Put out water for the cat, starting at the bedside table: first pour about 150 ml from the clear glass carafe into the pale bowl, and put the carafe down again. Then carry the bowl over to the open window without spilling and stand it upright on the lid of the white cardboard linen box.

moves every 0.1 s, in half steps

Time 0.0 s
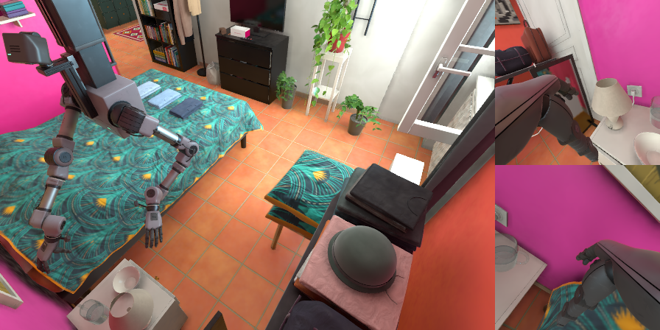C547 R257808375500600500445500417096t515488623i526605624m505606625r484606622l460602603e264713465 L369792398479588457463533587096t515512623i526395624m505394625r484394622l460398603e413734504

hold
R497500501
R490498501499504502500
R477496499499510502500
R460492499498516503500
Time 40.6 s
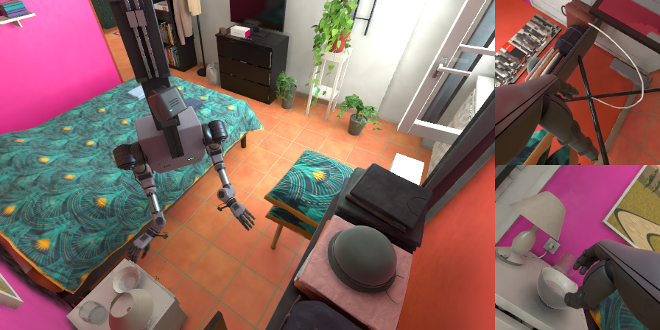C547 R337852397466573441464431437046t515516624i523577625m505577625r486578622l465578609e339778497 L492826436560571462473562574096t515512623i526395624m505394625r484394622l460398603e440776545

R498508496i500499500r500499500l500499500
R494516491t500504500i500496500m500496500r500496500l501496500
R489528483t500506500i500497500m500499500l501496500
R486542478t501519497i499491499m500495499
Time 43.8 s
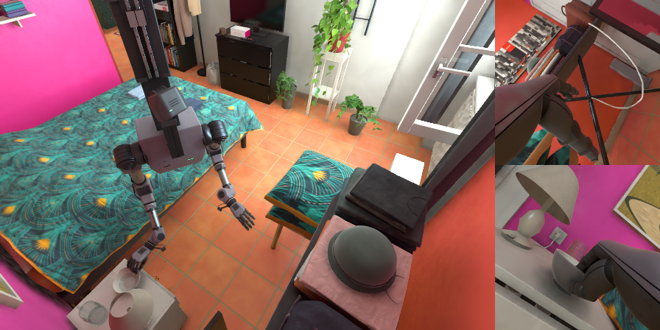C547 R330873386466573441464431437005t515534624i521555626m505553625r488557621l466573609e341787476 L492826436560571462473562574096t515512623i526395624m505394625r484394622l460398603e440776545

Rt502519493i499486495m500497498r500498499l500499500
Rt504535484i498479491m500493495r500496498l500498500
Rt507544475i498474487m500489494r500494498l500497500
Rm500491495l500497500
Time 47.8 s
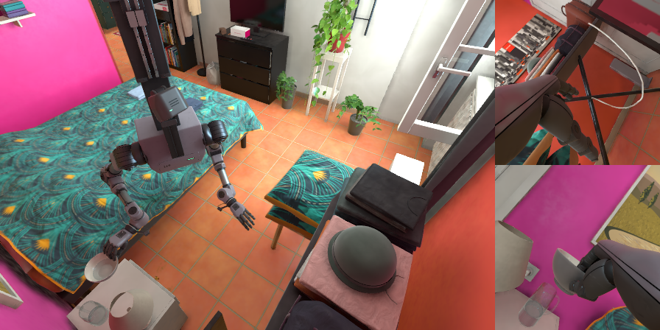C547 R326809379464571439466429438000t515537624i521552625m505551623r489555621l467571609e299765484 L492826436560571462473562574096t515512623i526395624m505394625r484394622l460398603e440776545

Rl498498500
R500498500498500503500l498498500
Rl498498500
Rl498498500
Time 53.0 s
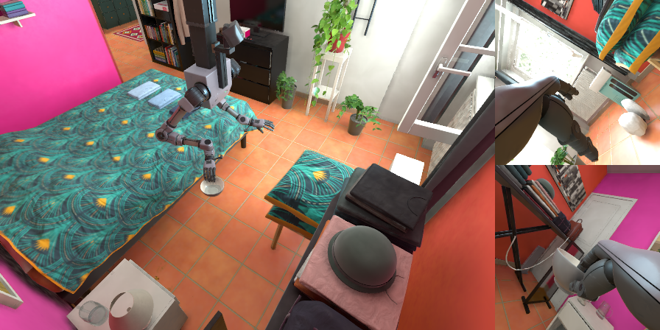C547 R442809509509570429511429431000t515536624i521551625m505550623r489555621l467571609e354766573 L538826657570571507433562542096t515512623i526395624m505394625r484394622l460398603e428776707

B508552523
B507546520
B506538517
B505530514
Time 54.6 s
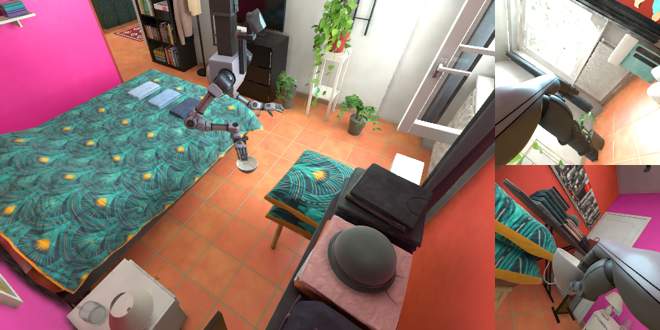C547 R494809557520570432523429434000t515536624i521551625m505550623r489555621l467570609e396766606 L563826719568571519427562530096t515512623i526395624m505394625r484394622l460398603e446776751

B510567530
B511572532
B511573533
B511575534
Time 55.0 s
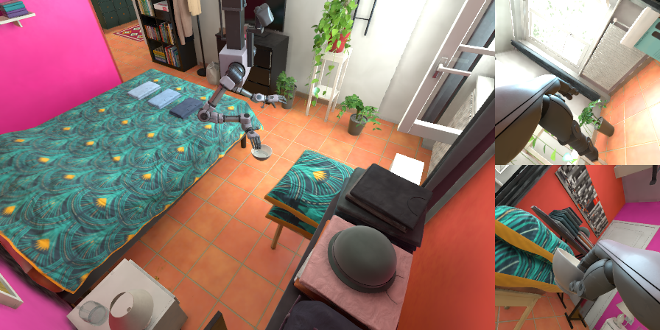C547 R519809587527570434529429436000t515536624i521551625m505550623r489555621l467570609e416766626 L573826754566571525425562523096t515512623i526395624m505394625r484394622l460398603e453776775

B511575533
B511574533
B511572533
B510569531
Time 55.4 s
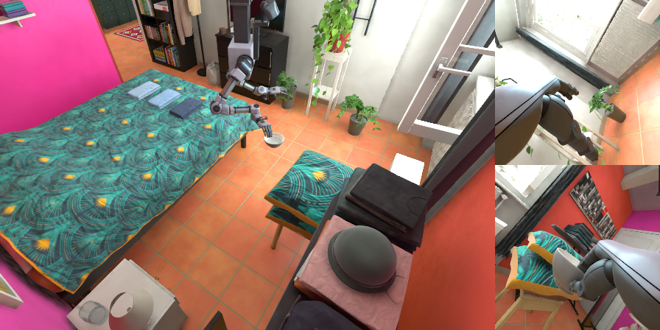C547 R541809620533570437535429439000t515536624i521551625m505550623r489555621l467570609e436766650 L579826792563571531423562516096t515512623i526395624m505394625r484394622l460398603e458776801

B510565529
B509561527
B509554525
B508548522
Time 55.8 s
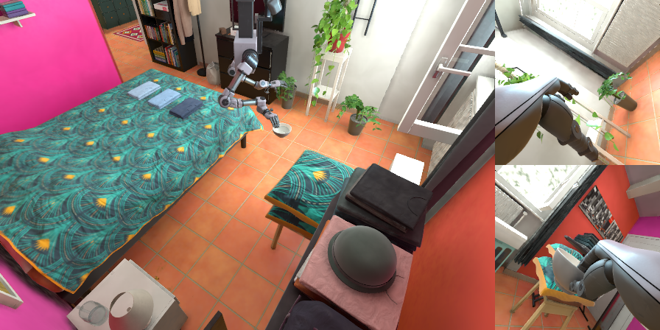C547 R556809649537570440539429442000t515536624i521551625m505550623r489555621l467570609e450766671 L581826823561571536422562510096t515512623i526395624m505394625r484394622l460398603e460776823

B507542519
B505535515
B504527512
B503517508
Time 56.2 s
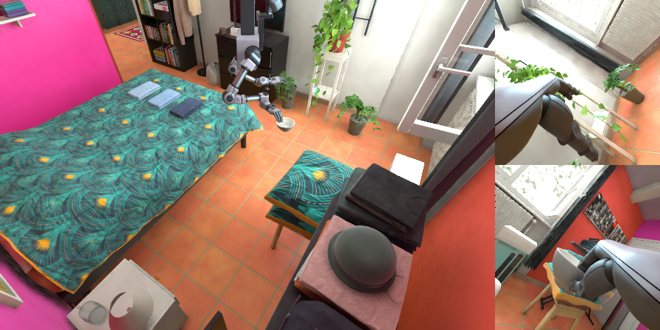C547 R564809665540570441542429443000t515536624i521551625m505550623r489555621l467570609e457766683 L581826840559571539422562507096t515512623i526395624m505394625r484394622l460398603e460776836

B502509505
B502503501
B506499500
B512496499
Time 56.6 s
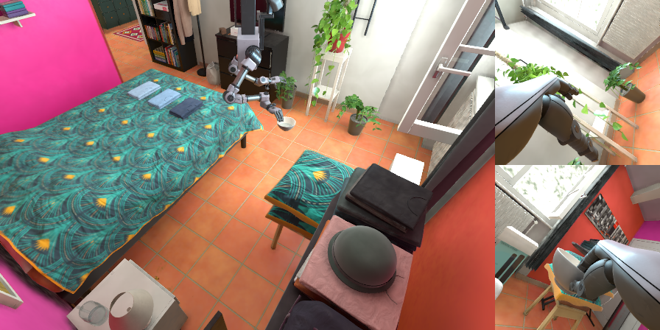C547 R565809665540570441542429444000t515536624i521551625m505550623r489555621l467570609e459766685 L582827841559571539421562506096t515512623i526395624m505394625r484394622l460398603e461776838

B519495499
B526494499
B532492499
B538490499
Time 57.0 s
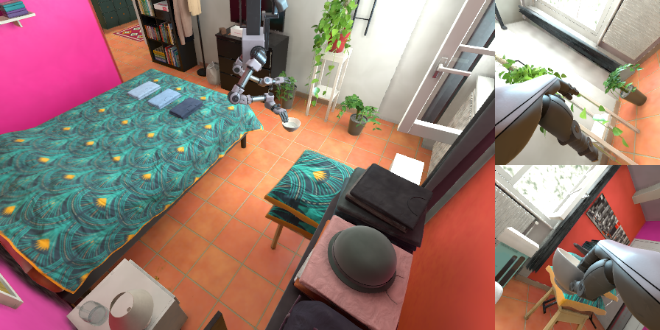C547 R576809662540570441542429444000t515536624i521551625m505550623r489555621l467570609e468766683 L593826838559571539422562507096t515512623i526395624m505394625r484394622l460398603e471776836

B543489498
B549488498
B553487498
B558485498
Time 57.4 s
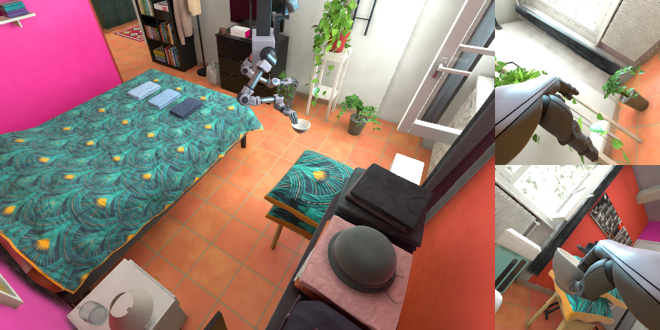C547 R596809656540570441542429443000t515536624i521551625m505550623r489555621l467570609e487766678 L614826832559571538422562507096t515512623i526395624m505394625r484394622l460398603e491776831

B561484498
B565483497
B567483497
B571482497
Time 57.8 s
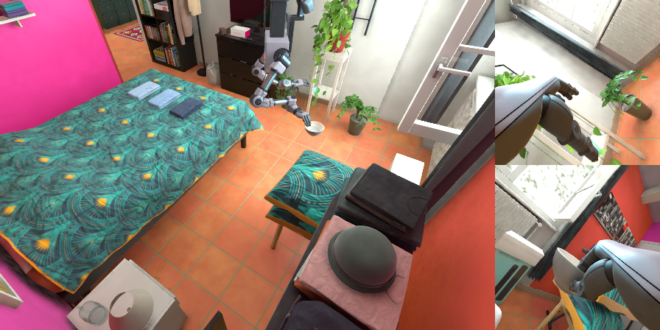C547 R622809648539570441541429443000t515536624i521551625m505550623r489555621l467570609e513766671 L641826823560571538422562508096t515512623i526395624m505394625r484394622l460398603e517776824

B573482498
B574481497
B575481497
B576480497
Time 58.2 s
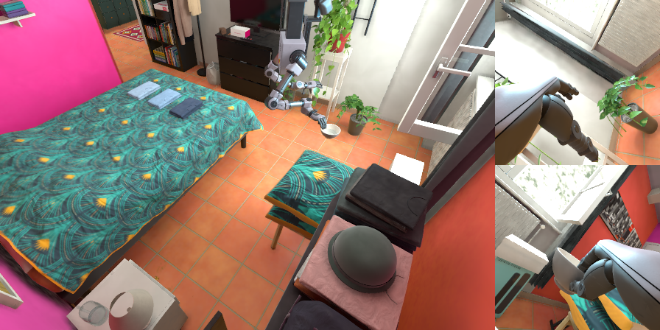C547 R651809639539570440541429443000t515536624i521551625m505550623r489555621l467570609e542766662 L672826814560571537422562508096t515512623i526395624m505394625r484394622l460398603e547776815

B577480497
B575480497
B573481497
B572482497
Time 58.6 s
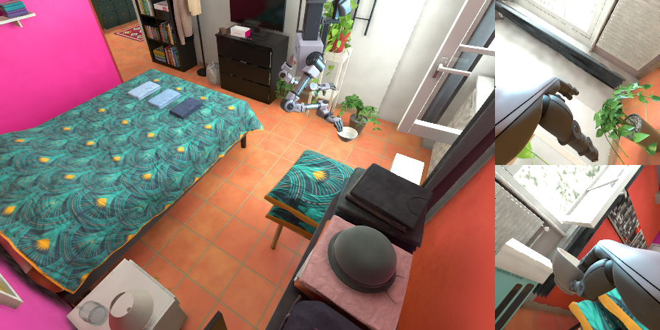C547 R680809629538570440540429442000t515536624i521551625m505550623r489555621l467570609e571766654 L703826804560571537422562509096t515512623i526395624m505394625r484394622l460398603e578776807

B570482497
B566483498
B562484498
B559485498
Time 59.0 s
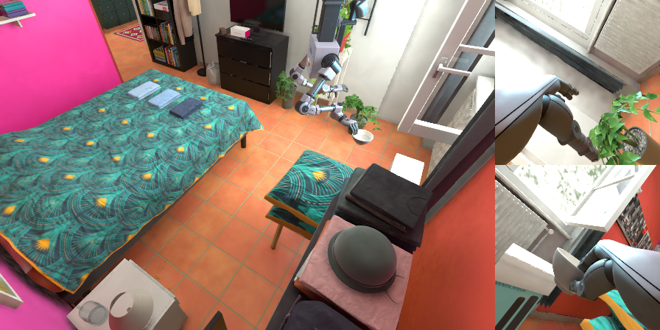C547 R706809621538570440540429442000t515536624i521551625m505550623r489555621l467570609e598766646 L730826795560571536422562509096t515512623i526395624m505394625r484394622l460398603e606776799

B555486498
B551487498
B544489498
B540490498
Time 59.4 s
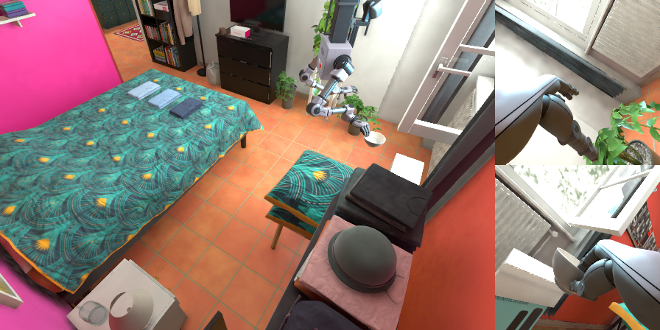C547 R726809614538570439539429442000t515536624i521551625m505550623r489555621l467570609e618766639 L750826789561571536422562510096t515512623i526395624m505394625r484394622l460398603e627776792

B533491499
B527493499
B521495499
B515496499
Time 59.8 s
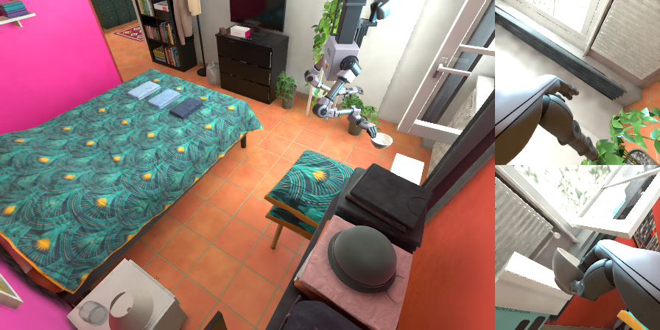C547 R736809611537570439539429442000t515536624i521551625m505550623r489555621l467570609e629766636 L761826785561571536422562510096t515512623i526395624m505394625r484394622l460398603e639776789

B508498500
hold
hold
hold
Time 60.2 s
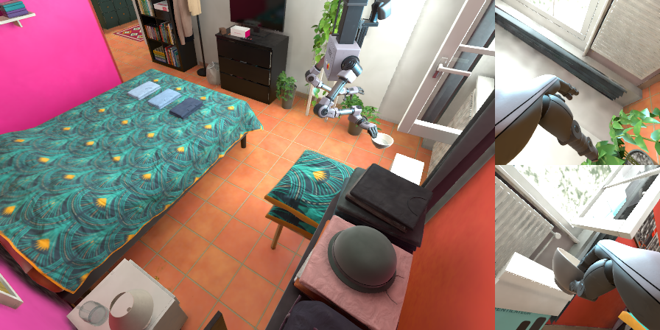C547 R736809611537570439539429442000t515536624i521551625m505550623r489555621l467570609e631766635 L761826785561571536422562510096t515512623i526395624m505394625r484394622l460398603e641776788

hold
hold
hold
hold
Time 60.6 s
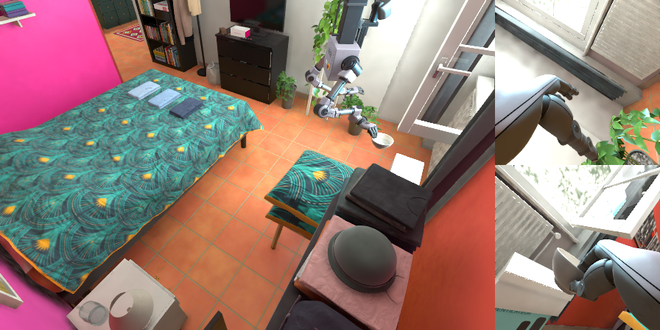C547 R736809611537570439539429442000t515536624i521551625m505550623r489555621l467570609e631766635 L762826785561571536422562510096t515512623i526395624m505394625r484394622l460398603e641776788

hold
hold
hold
hold
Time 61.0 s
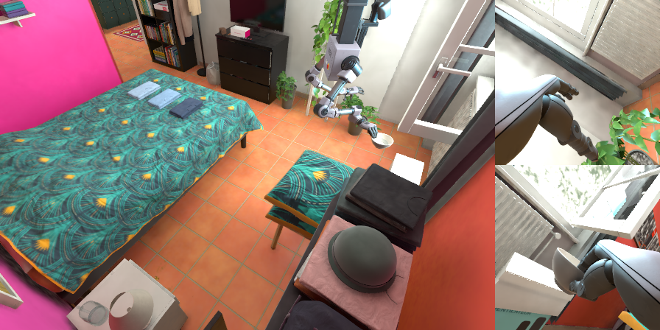C547 R736809611537570439539429442000t515536624i521551625m505550623r489555621l467570609e631766635 L762826785561571536422562510096t515512623i526395624m505394625r484394622l460398603e641776788

hold
hold
hold
hold
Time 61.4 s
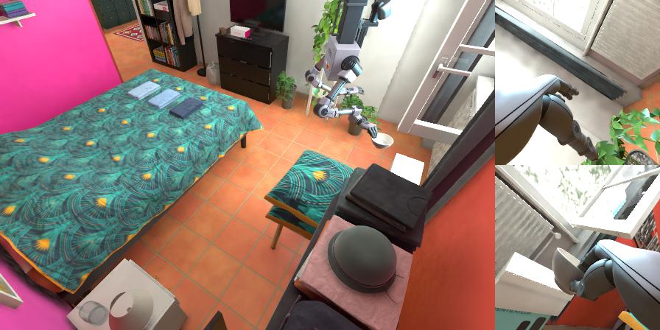C547 R736809611537570439539429442000t515536624i521551625m505550623r489555621l467570609e631766635 L761826785561571536422562510096t515512623i526395624m505394625r484394622l460398603e641776788

hold
hold
hold
hold
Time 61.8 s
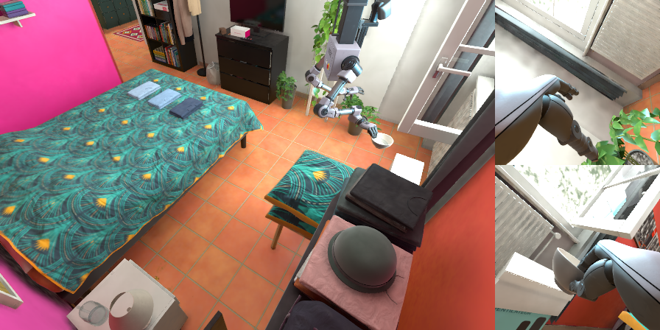C547 R736809611537570439539429442000t515536624i521551625m505550623r489555621l467570609e631766635 L762826785561571536422562510096t515512623i526395624m505394625r484394622l460398603e641776788

hold
hold
hold
hold
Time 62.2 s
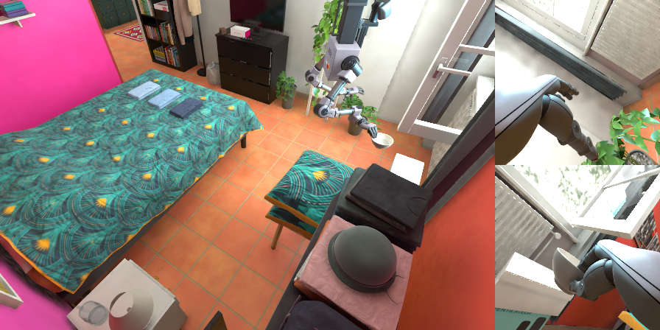C547 R736809611537570439539429442000t515536624i521551625m505550623r489555621l467570609e631766635 L762826785561571536422562510096t515512623i526395624m505394625r484394622l460398603e641776788

hold
hold
hold
hold
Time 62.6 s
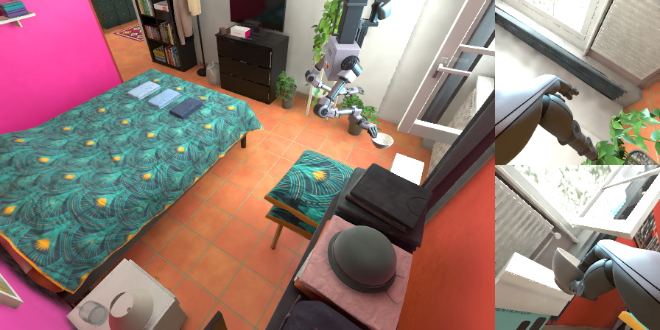C547 R736809611537570439539429442000t515536624i521551625m505550623r489555621l467570609e631766635 L762826785561571536422562510096t515512623i526395624m505394625r484394622l460398603e641776788

R502498497
R507500493
R513502487
R521502480
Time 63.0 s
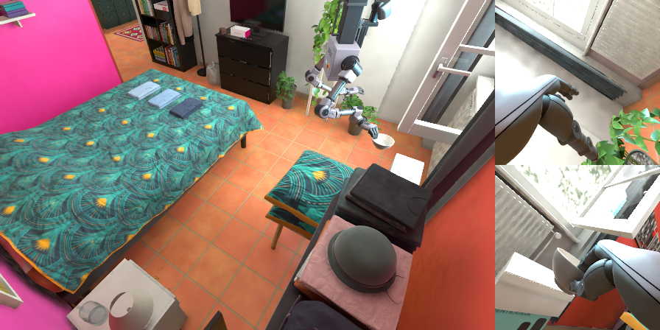C547 R738810609537570439539429442000t515536624i521551625m505550623r489555621l467570609e633766634 L761826785561571536422562510096t515512623i526395624m505394625r484394622l460398603e641776788

R525504473500500500500
R532506466
R537508460
R544510455500500500500
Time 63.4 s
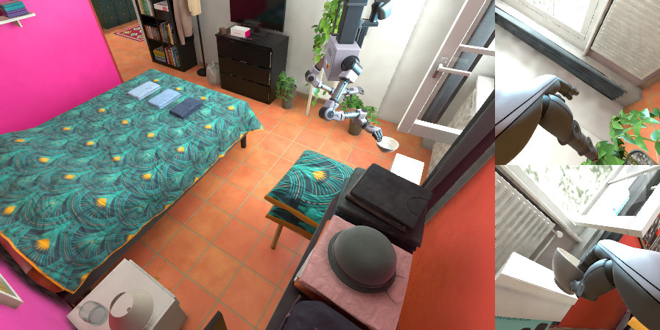C547 R745812602537571440540430441000t515536624i521551625m505550623r489555621l467570609e640766626 L761826785561571536422562510096t515512623i526395624m505394625r484394622l460398603e641776788

R547512452
R549512451500500500500
R549512451
R549512449500500500500
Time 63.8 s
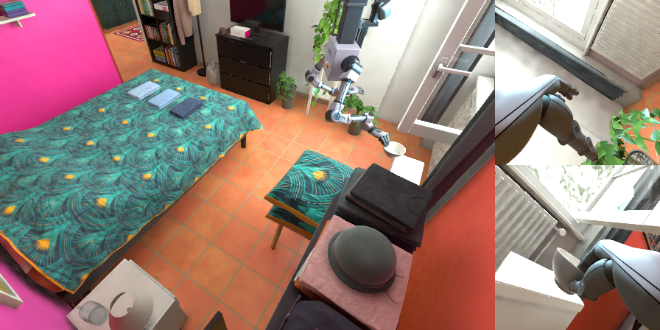C547 R755815591537572441540430440000t515536624i521551625m505550623r489555621l467570609e650767619 L761826785561571536422562510096t515512623i526395624m505394625r484394622l460398603e641776788

R549512449
R549510449500500500500
R549512451
R549514451500500500500
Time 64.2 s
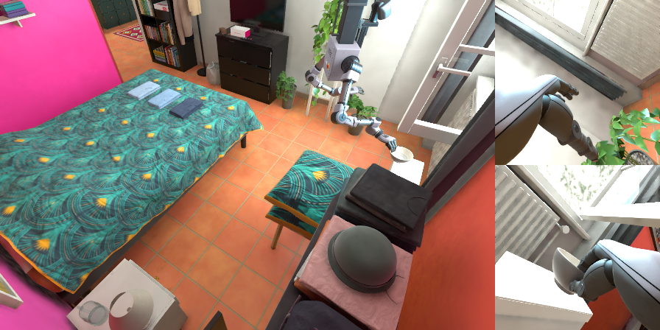C547 R765818581536573442540431439000t515536624i521551625m505550623r489555621l467570609e660768616 L761826785561571536422562510096t515512623i526395624m505394625r484394622l460398603e641776788

R546514453
R542514458500500500500
R537518462
R534520467
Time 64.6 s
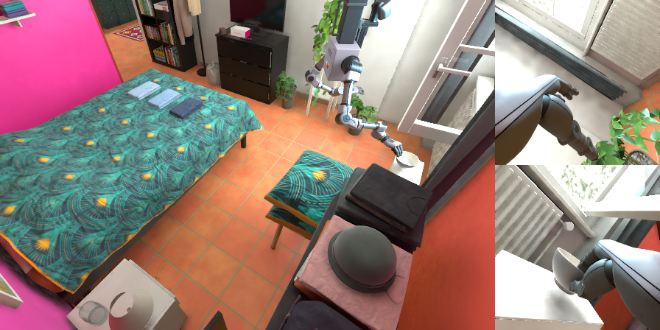C547 R773822572536574442541432439000t515536624i521551625m505550623r489555621l467570609e668770616 L761826785561571536422562510096t515512623i526395624m505394625r484394622l460398603e641776788

R528520473
R522520478
R517518482
R512516486
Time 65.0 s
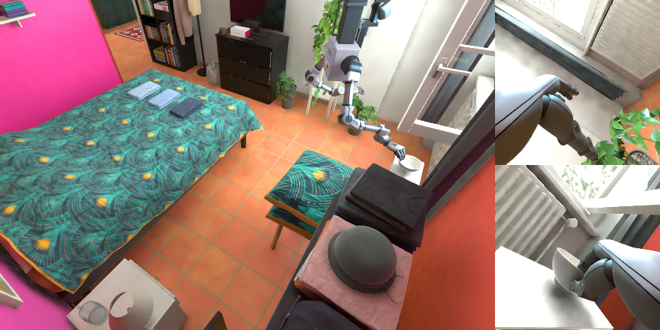C547 R778827568536574443541432439000t515536624i521551625m505550623r489554621l467570609e674773618 L761826785561571536422562510096t515512623i526395624m505394625r484394622l460398603e641776788

R508512491
R506510494
R505506496
R503502495
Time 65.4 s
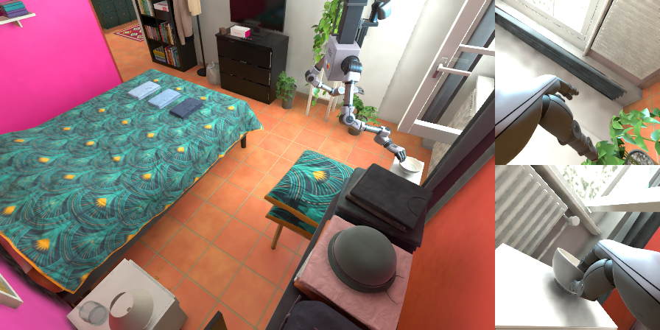C547 R779829567536574443541432439000t515536624i521551625m505550623r489554621l467570609e677775620 L761826785561571536422562510096t515512623i526395624m505394625r484394622l460398603e641776788

R502498497
hold
hold
hold
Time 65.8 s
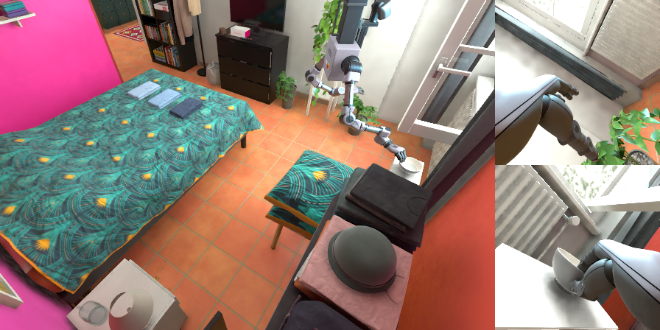C547 R779829567536574443541432439000t515536624i521551625m505550623r489555621l467570609e677775620 L761826785561571536422562510096t515512623i526395624m505394625r484394622l460398603e641776788

hold
R500498500
R500502500
R500506500
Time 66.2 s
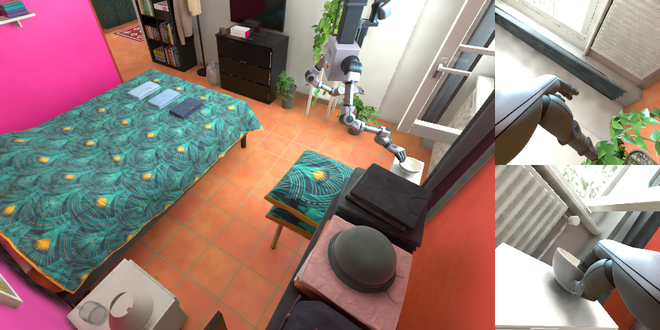C547 R779830567536574442541432439000t515536624i521551625m505550623r489554621l467570609e677775620 L761826785561571536422562510096t515512623i526395624m505394625r484394622l460398603e641776788

R501506498
R501506498
R501506498
R500508500
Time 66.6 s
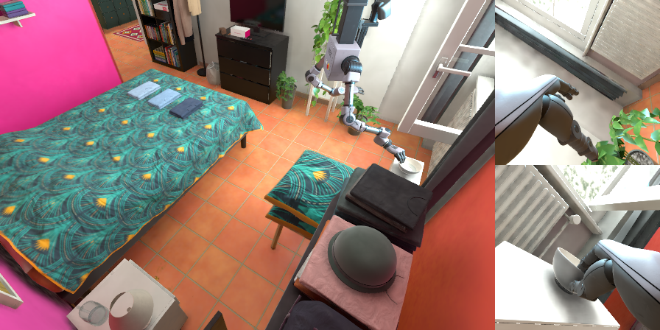C547 R779832567536573442541432439000t515537624i521551625m505550623r489554621l467570609e678776621 L762826785561571536422562510096t515512623i526395624m505394625r484394622l460398603e641776788

R500498500
hold
hold
hold
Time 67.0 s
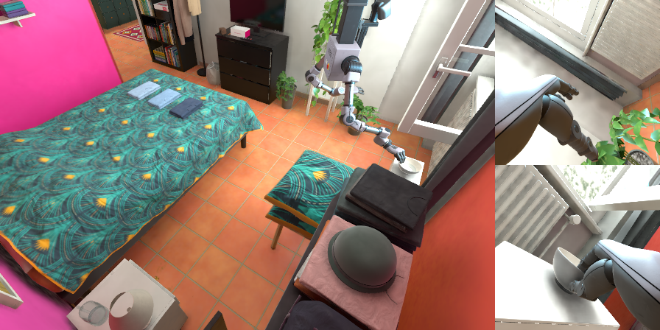C547 R779832567536573442541432439000t515536624i521551625m505550623r489554621l467570609e678776621 L761826785561571536422562510096t515512623i526395624m505394625r484394622l460398603e641776788

hold
hold
R500498500500500500500t505535482i498479490m500493496r500497499l500498500
Rt501513496i499493497m500498499r500499500l500499500
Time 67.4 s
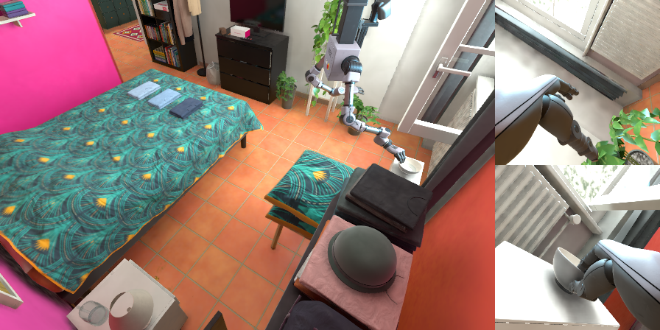C547 R779831567536574443541433438000t515536624i521551626m505550623r489555621l467570609e678776621 L762826785561571536422562510096t515512623i526395624m505394625r484394622l460398603e641776788

R500498500500500500500t500499500i500501500m500501500r500501500l500501500
R498500499
Rm500501500r500501500l500502500
Rt500500499i500500499m500501500r500501500
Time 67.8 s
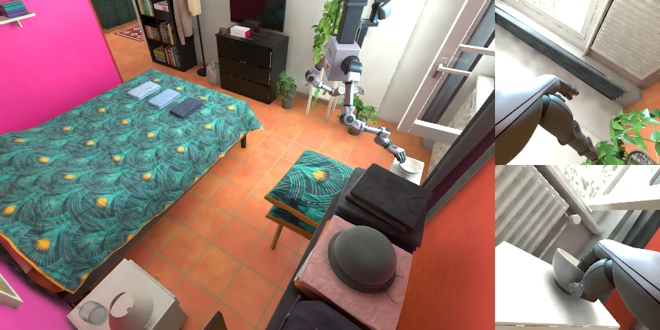C547 R779831566536574443541433438004t515534624i521554626m505552624r488556621l467572609e678775621 L762826785561571536422562510096t515512623i526395624m505394625r484394622l460398603e641776788

R499502502t500498500i500502500m500503500r500503500l499503500
Rt500494500i501508499m500507500r499507500l499506500
Rt500491500i501514499m500511501r499510500l498508500
Rt500490500i501514499m500513501r499511500l498509500
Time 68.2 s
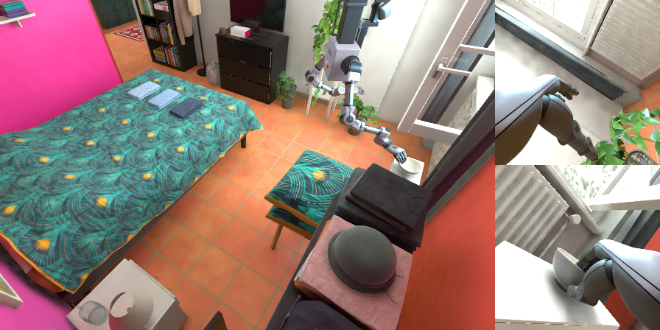C547 R779832567536574443541432439021t515527624i522564625m505562624r488565621l465579609e678776621 L762826785561571536422562510096t515512623i526395624m505394625r484394622l460398603e641776788

Rt500490500i501511500m500513501r499511500l498510500
Rt500492501i501508501m500510501r499509500l498508500
Rt500496501r500504500l499504500
Rt500499500i500502500m500503500l500499500
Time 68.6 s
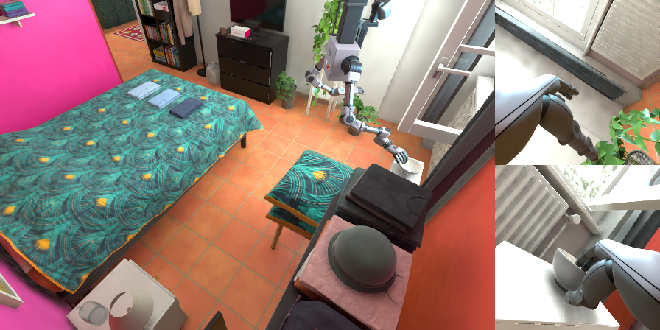C547 R779831567536574443541432439041t515518625i523574625m505573625r487575621l463589609e678776621 L762826785561571536422562510096t515512623i526395624m505394625r484394622l460398603e641776788

R500498500
R499494502l500498500
R497488505l500498500
R493478510l500498500
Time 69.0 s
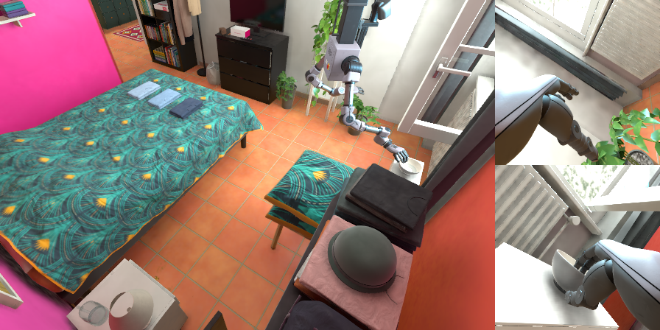C547 R779830567536574443541432439040t515519624i523574625m505574625r487574621l464585609e677775621 L762826785561571536422562510096t515512623i526395624m505394625r484394622l460398603e641776788

R490468515l500498500
R484454523l501498500
R479444532l501497500
R473434540
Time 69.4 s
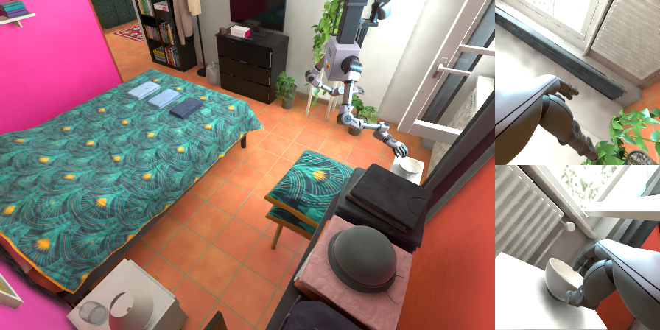C547 R775820573536574443541432439040t515519624i523574625m505574625r487574621l465582609e671771616 L762826785561571536422562510096t515512623i526395624m505394625r484394622l460398603e641776788

R471430548l501498500
R471432548l500498500
R474442543l501497500
R480458530
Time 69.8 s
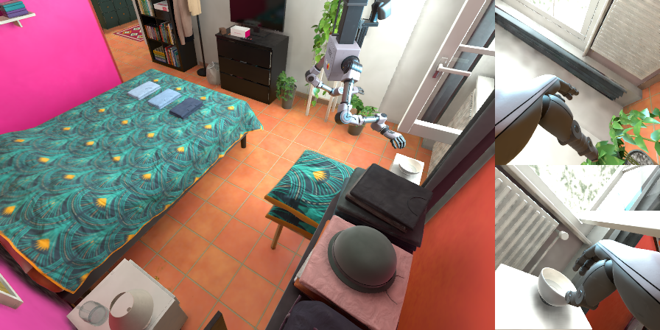C547 R769807582536574443541432439040t515519624i523574625m505574625r487574621l465579609e664763609 L762826785561571536422562510096t515512623i526395624m505394625r484394622l460398603e641776788

R487472520l501497500
R493486510
Rl501497500
hold
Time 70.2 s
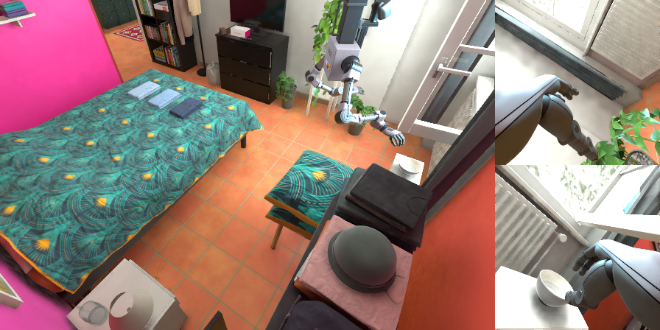C547 R768804584536574443541432439040t515519624i523574625m505574625r487574621l466575609e663761607 L762826785561571536422562510096t515512623i526395624m505394625r484394622l460398603e641776788

Rl500499500
hold
hold
hold
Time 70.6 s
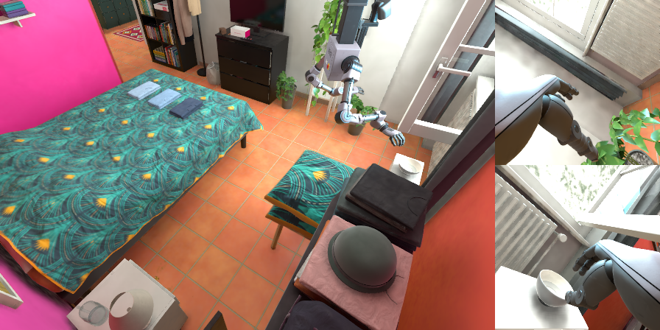C547 R768804584536574443541432439040t515519624i523574625m505574625r487574621l466575609e663761607 L762826785561571536422562510096t515512623i526395624m505394625r484394622l460398603e641776788

hold
hold
hold
hold
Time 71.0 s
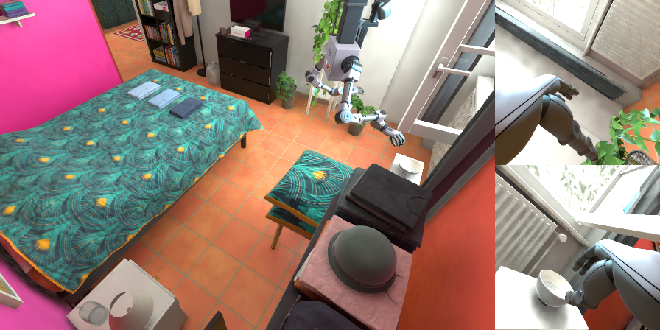C547 R768804584536574443541432439040t515519624i523574625m505574625r487574621l466575609e663761607 L762826785561571536422562510096t515512623i526395624m505394625r484394622l460398603e641776788

hold
hold
hold
hold
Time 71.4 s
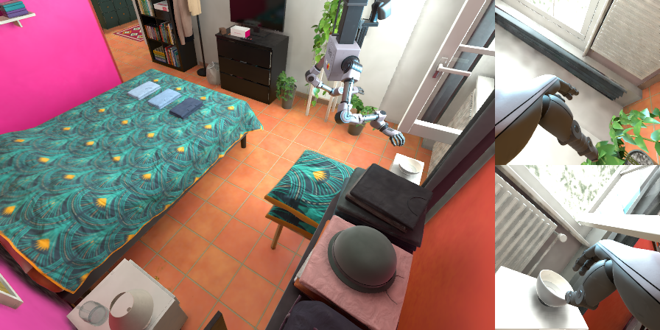C547 R768804584536574443541432439040t515519624i523574625m505574625r487574621l466575609e663761607 L762826785561571536422562510096t515512623i526395624m505394625r484394622l460398603e641776788

hold
hold
hold
hold
